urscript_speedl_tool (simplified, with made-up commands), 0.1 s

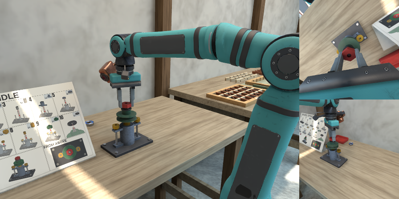R -92 309 905, 0 100 0, -95 0 -32, 35. Base. Camera 489, 0 31 95, 100 0 0

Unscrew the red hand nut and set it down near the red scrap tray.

speedl(in_tool([0.003, -0.004, -0.006, 0.00, 0.00, -2.09]), a=5)
rq_move(196)
set_base([0.000, 0.000, 0.00])
